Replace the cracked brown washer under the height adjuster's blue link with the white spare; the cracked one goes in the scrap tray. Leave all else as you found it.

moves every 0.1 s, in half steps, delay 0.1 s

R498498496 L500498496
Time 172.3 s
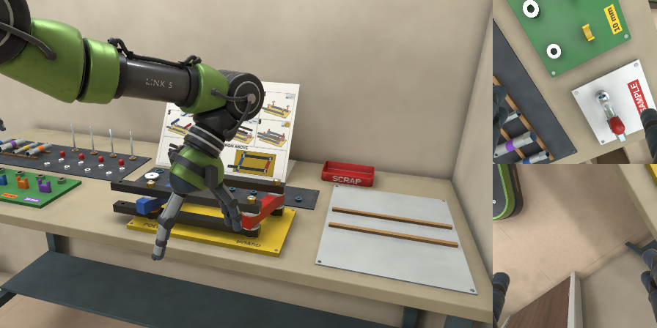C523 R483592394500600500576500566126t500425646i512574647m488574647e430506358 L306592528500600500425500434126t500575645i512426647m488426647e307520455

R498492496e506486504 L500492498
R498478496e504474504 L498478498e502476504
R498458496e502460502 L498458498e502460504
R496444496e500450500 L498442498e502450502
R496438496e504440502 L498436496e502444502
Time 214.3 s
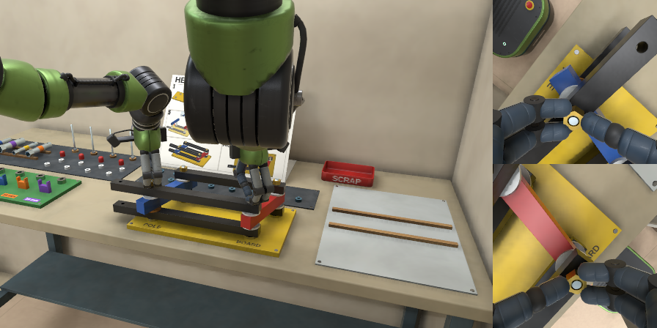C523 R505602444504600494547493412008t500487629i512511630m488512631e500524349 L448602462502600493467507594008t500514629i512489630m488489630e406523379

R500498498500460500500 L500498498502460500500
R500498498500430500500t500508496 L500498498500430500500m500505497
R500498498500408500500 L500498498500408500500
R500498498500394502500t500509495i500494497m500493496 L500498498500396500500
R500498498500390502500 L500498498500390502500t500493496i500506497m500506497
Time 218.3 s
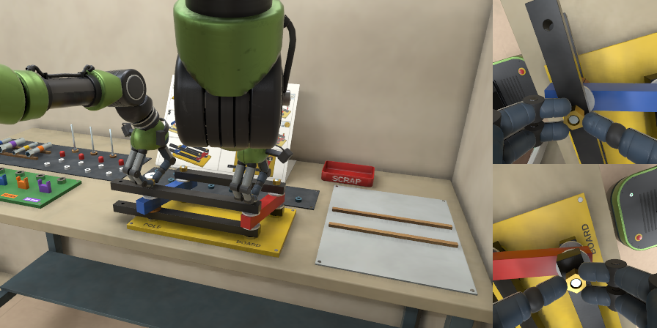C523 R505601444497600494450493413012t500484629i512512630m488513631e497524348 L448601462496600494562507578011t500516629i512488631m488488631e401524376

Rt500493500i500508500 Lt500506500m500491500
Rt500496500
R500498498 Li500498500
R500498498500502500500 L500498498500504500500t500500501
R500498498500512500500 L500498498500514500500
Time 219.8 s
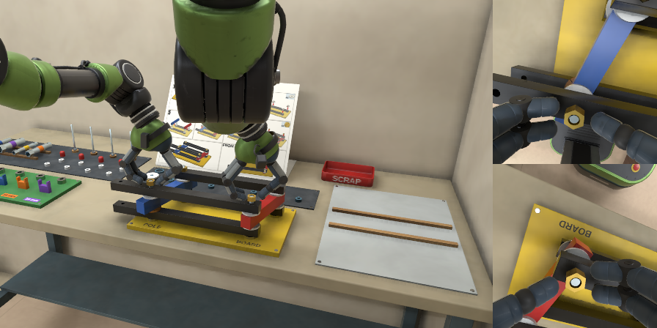C523 R505601444493600499401493489027t500477629i512522631m488522631e495520359 L448601462492600502596508473027t500523630i512478631m488478631e404521388

R500498498500600500500 L500498496498626500500
R500498498498600500500 L500496496498626500500
R502498498498600500500 L500498496498626500500
R502498496498600500500 L498498496498626500500
R500498496500600500500 L500498496498624500500
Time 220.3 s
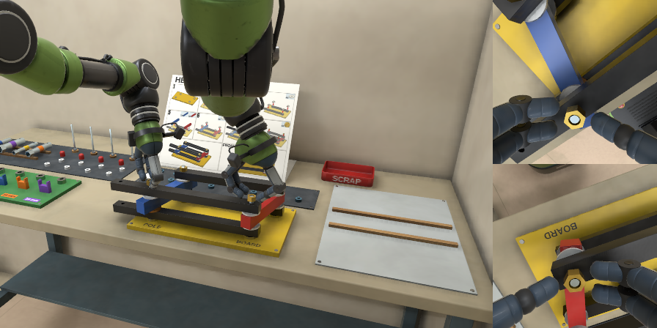C523 R505601444494600504418493557027t500477629i512522631m488522631e495515370 L448601462497600507538508408027t500523630i512478631m488478631e410515399

R498496496500600500500 L498496496498624502500
R500498496500600500500 L500496498500626502500
R500496496498600500500 L498496496500626502500
R500498496498600500500 L500498498500626500500
R498498498500600500500 L498498498500626500500
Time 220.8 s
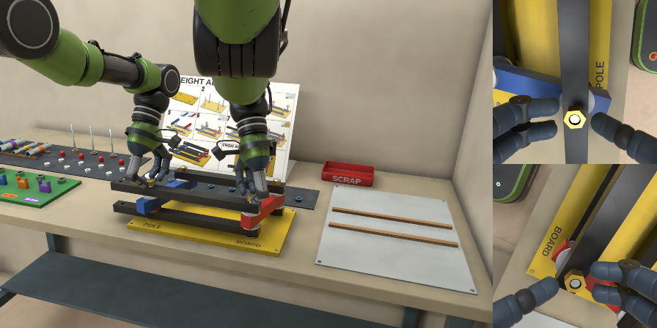C523 R505601444499600507476493597027t500477629i512522631m488522631e498511377 L448601462504600507452508413027t500523630i512478631m488478631e416511403

R498498496500600500500 L498498498500626502500
R498498496500600502500 L498498496500626502500
R498498496500600502500 L498498496500626502500
R500498498500602502500 L498498498500626502500
R500498498500602500500 L498498498502626502500
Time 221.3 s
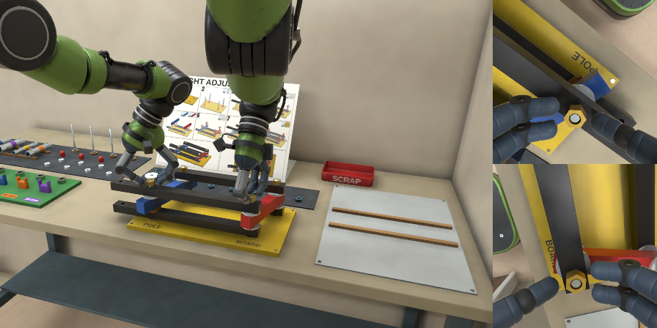C523 R505601444504600506545493589027t500477629i512522631m488522631e502511376 L448601462508600501402508483027t500523630i512478631m488478631e416514396

R500498500500600500500 L498498498502626500500
R500500498500600500500 L500500496502626500500
R500500498502600500500 L500500496502626500500
R500500496502598502500 L498500496502620500500
R500500496502580502500 L498500498502598500500
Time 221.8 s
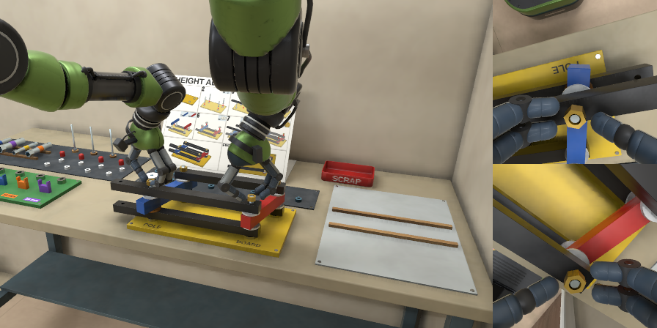C523 R505601444507600502592492537027t500477629i512522631m488522631e504515369 L448601462506600494425508566027t500523630i512478631m488478631e410520385

R498498498502558502500t500504500i500496500m500496500 L498500498502570500500t500495500i500504500m500504500
R498498498500532500500t500505500i500495500m500495500 L498498498502540500500i500505500m500505500
Rt500505500i500495500m500495500 Lt500495500i500505500m500505500
Rt500505500i500495500m500495500 Lt500495500i500505500m500505500
Rt500505500i500495500m500495500 Lt500495500i500505500m500505500
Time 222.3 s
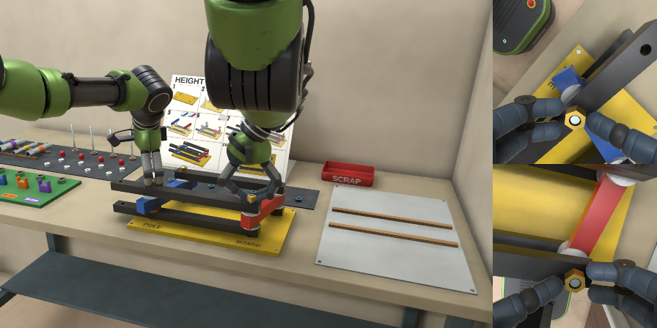C523 R505601444507600499600493499019t500482629i512518631m488518631e504518363 L448601462502600493465507593019t500518630i512482631m488482631e406523379

Rt500505500i500495500m500495500 L500500498t500495500i500505500m500505500
R500498498t500499500i500495500m500495500 Lt500500499i500505500m500505500
Ri500498500m500495500 Li500501500m500505500
Rt500502499m500499499 Lt500498499m500500499
Rt500506498i500499499m500499499 Lt500494498i500501499m500500499
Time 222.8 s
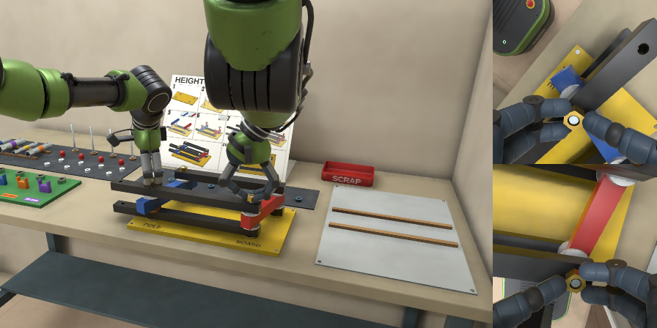C523 R505601444507600499600493498011t500484630i512512631m488511631e503518363 L448601462502600493465507593010t500516630i512488631m488488631e406523379

Rt500508496i500497498m500499498 Lt500492497i500503499m500501499
Rm500497498 Lt500494497
Rt500506497 Li500503498
R500498498502490500500i500496498m500496498 L500498496500490500500t500495497i500504497m500503498
R500498498502476500500 L500498496500474500500
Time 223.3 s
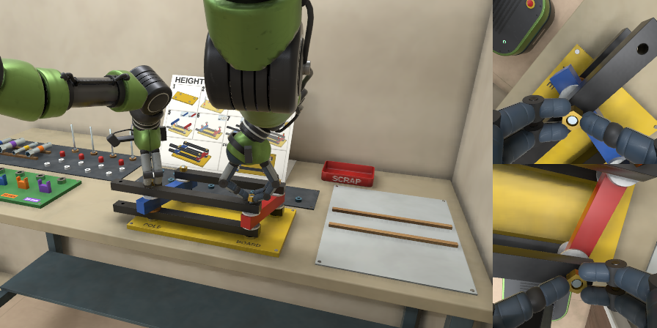C523 R505601444507600499600493498008t500487629i512512631m488512631e504518363 L448601462502600493465507593008t500513629i512488631m488488630e406523379

R500498498500450500500 L500498498500446500500i500504498
R500498498500426500500 L500498498500420500500
R500498498500408500500 L500498498500402500500
R500498498500402500500 L500496498502392502500
R500498498498400502500 L500496498500390502500
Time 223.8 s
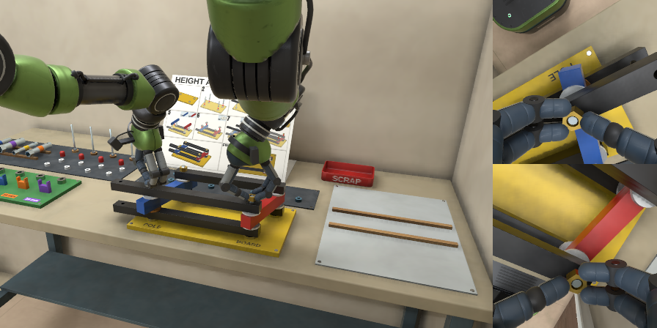C523 R505601444508600502596492528008t500487629i512512631m488511630e504516368 L448601462505600494438508578008t500513629i512488630m488488630e409521383

R500498498498398502500 L500496498500388502500
R500496498498398500500 L500496498500388502500
R498496496498398500500 L500496498500388502500
R498496496498398500500 L500496498500388502500
R498496498498398500500 L500496498498388502500
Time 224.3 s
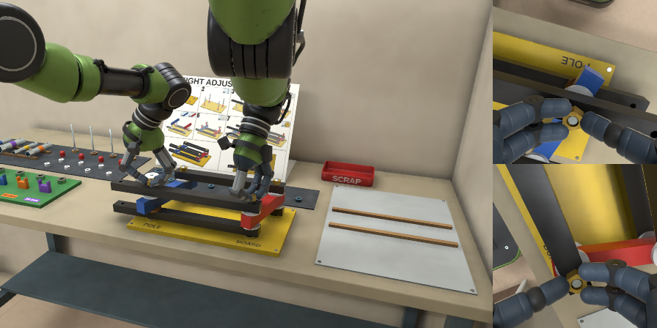C523 R505601444503600507548492587008t500487629i512512630m488511630e502511376 L448601462508600500400508505008t500513629i512488630m488488630e415516393

R498496498498398500500 L500496498498390502500
R500496498498400498500 L500496498498390502500
R498496498500400498500 L500496498500390500500
R498496496500400500500 L500496498500388500500
R498496496500398500500 L498496498498388500500
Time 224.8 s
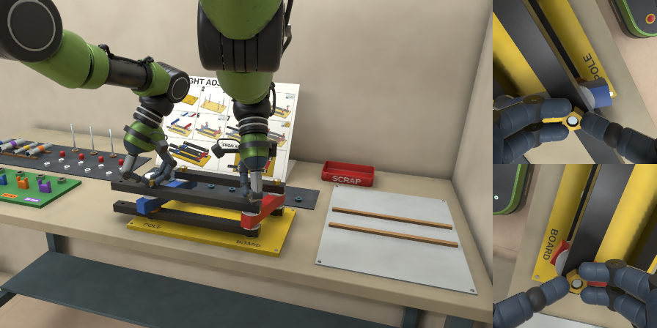C523 R505601445499600507478493597008t500487629i512512631m488512631e499510378 L448601462505600505426508433008t500513629i512488630m488488630e417511401

R498496496500398500500 L498496498498388500500
R498496498500398498500 L498496498498390500500
R498496498500398498500 L498496498498390500500
R498496498500398498500 L498496498500390500500
R498496498500398498500 L498496498500390500500
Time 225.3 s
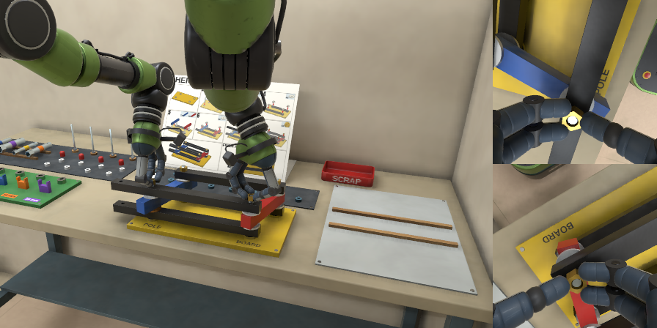C523 R505601444494600504419493559008t500487629i512512631m488512631e496515371 L448601462500600507496507400008t500513629i512488630m488488630e414511403

R498496498500400498500 L498496496500390498500
R500496498500400500500 L498496498500390498500
R500496498502398500500 L498496496500390498500
R500496498502398500500 L500496496500390498500
R500496496502398500500 L500496496500390498500
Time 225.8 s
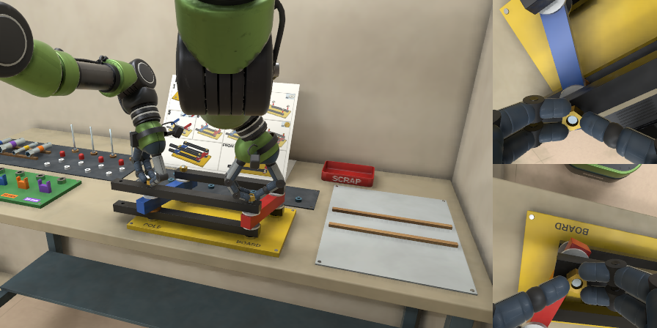C523 R505601444493600498401493491008t500487629i512512631m488512631e495520360 L448601462495600505567508426008t500513629i512488630m488488630e407517396

R500496496502400500500 L500496498500390498500
R500496496502400498500 L498496498500390500500
R500496498502400500500 L498496498500390500500
R498496498502398500500 L498496496500390500500
R498496498502402500500 L498496496502394498500
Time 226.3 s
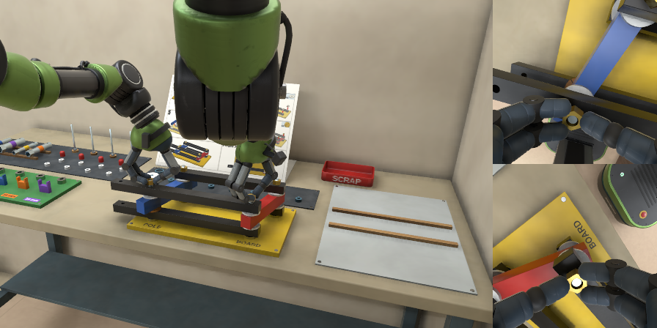C523 R505601444495600494431492428008t500487629i512512631m488512631e496523350 L448601462492600500600508495008t500513629i512488630m488488630e403522385

R500496498502420500500 L500498496502414498500
R500496498502444500500t500504499i500496497 L500496498502438498500
R500492498502468500500 L500490498502464500500t500496498i500504497m500504498
R500484498 L498482498
R498472498 L498470498
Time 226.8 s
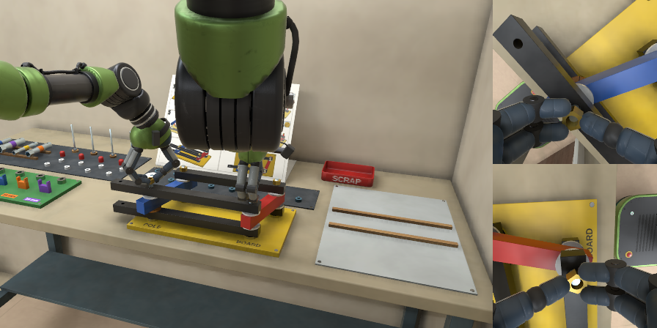C523 R505600444499600493476493403008t500487629i512512630m488512631e497524347 L448600462494600496586507550008t500513629i512488630m488488630e401524378

R498462496 L498464496
R498468496 L500468498
hold
hold
hold
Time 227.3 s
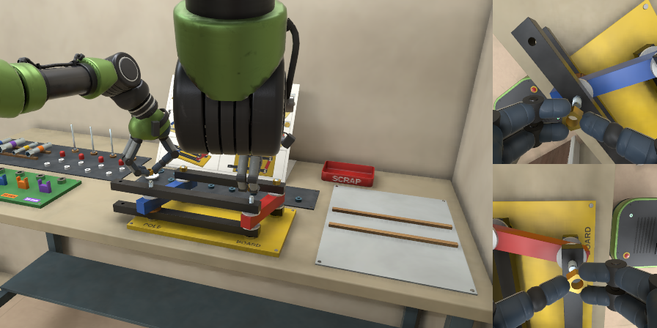C523 R505595444499600493479493403008t500487629i512512630m488512631e497525345 L448595462494600496585507552008t500513629i512488630m488488630e400524377

R500498500
hold
hold
B501500500
B507499500
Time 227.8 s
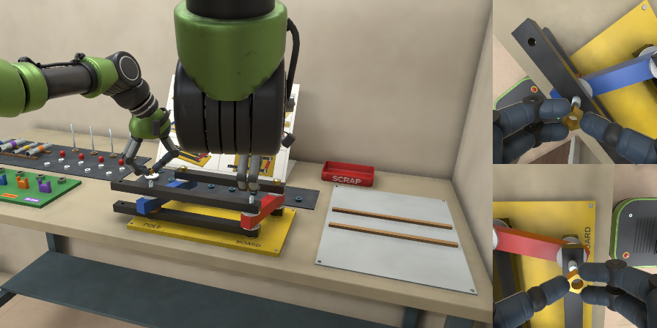C523 R505594444499600493479493403008t500487629i512512630m488512631e497525345 L448595462494600496585507552008t500513629i512488630m488488630e400524377

B519496501
B531493502
B539491502
L505506508498500500500t500496499i500505497 B543491501
B542491501
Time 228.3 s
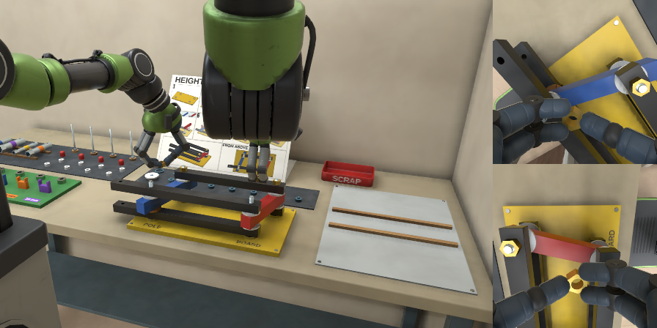C523 R511594457499600493479493402008t500487629i512512630m488512631e503525356 L454594474494600497585507552008t500513629i512488630m488488630e406524388

L498498496 B536493501
B525495501
B511498501
hold
hold
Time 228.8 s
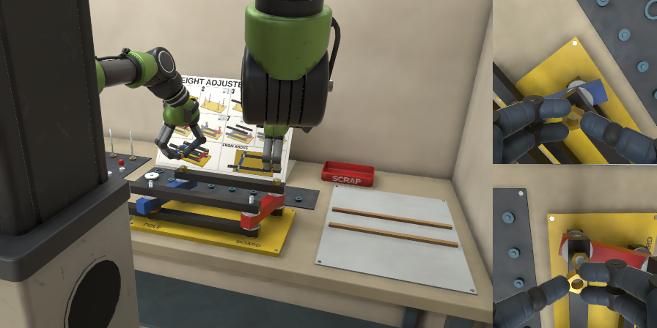C523 R518595471499600493480493402008t500487629i512512630m488512631e511525370 L461595488494600496585507553008t500513629i512488630m488488630e413524401

hold
hold
hold
hold
L500498498
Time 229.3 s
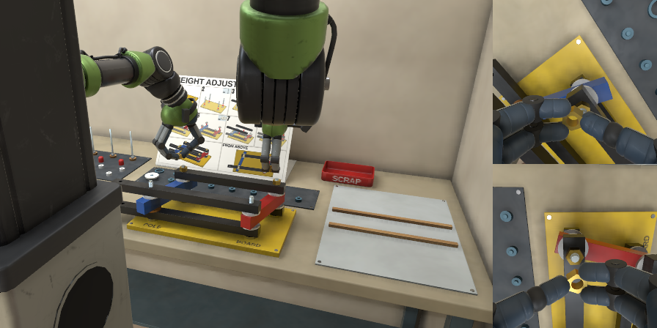C523 R518594470499600493479493402008t500487629i512512630m488512631e511524371 L460595487494600496585507553008t500513629i512488630m488488630e413524402

hold
hold
hold
hold
hold
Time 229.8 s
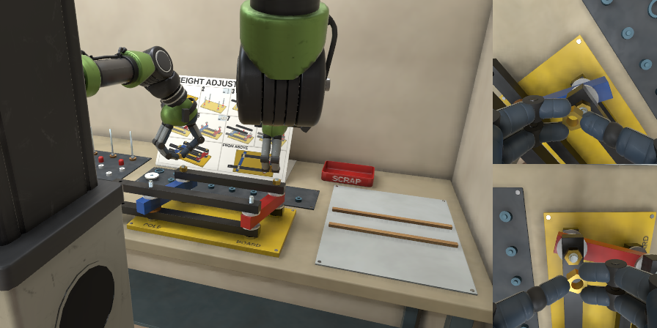C523 R518594469499600493479493402008t500487629i512512630m488512631e511525370 L460594486494600496585507553008t500513629i512488630m488488630e413524401

R517500481500508500500 L480500505500498500500
R535500456500516500500 L453498507500494500500
R559498428500526500500 L423498513500490500500
R577498409500534500500 L401498517500488500500
R589498398500540500500 L384500522500486500500
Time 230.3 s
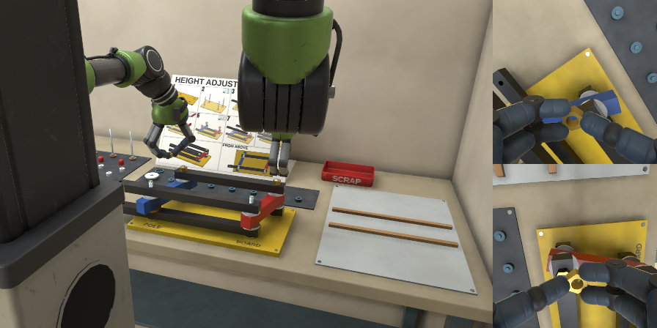C523 R524595463498600493470493405008t500487629i512512630m488512631e511526366 L452595489494600496583507556008t500513629i512488630m488488630e412525401

R594500392500542500500 L378500526500486500500
R596500392500542498500 L374500529500486502500
R596502390498542498500 L374506529502486502500
R596508392498542498500 L380522528502486502500
R592522394498542500500 L392542522500488500500
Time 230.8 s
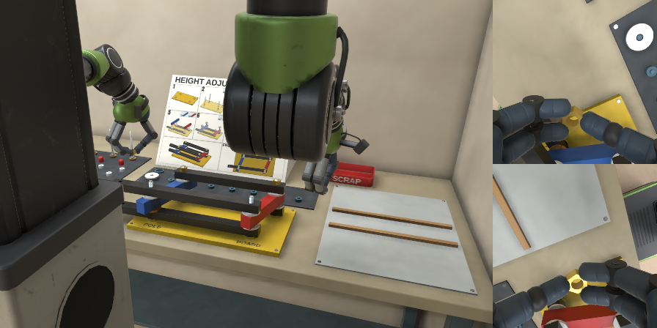C523 R544595441496600494444493418008t500487629i512512630m488512631e510527349 L427595494495600495577507564008t500513629i512488630m488488630e407525401

R579546409500536500500 L417568516500490502500
R563574428500528498500 L443592510
R539600455 L468604504
R522616475498508498500 L486606501502498500500
R509608489 L494590500
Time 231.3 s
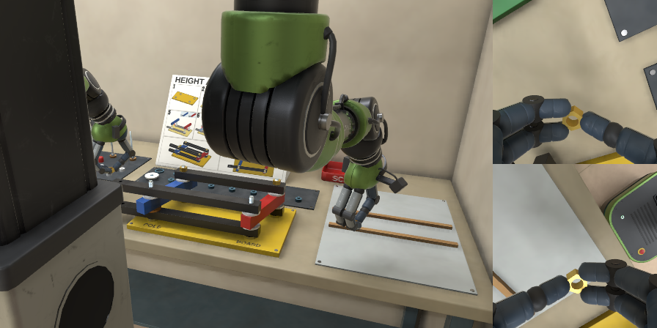C523 R557608426494600495428493431008t500487629i512512630m488512631e507527344 L413612497495600494573508568008t500513629i512488630m488488630e404523407

R502590494 L498574496
R500566496 L498554498
R498550496 L500540496
R498530498 L500524496
L500512498
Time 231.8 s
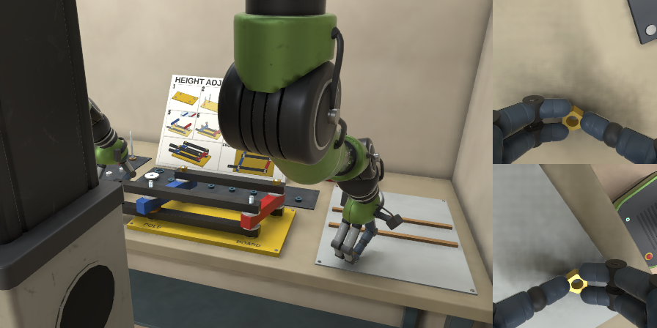C523 R558624425495600494427492432008t500487629i512512630m488512631e510527349 L413625497495600495573507568008t500513629i512488630m488488630e403520416

hold
hold
hold
hold
hold
Rt500503499i500497499 Lt500497499i500504498m500503498
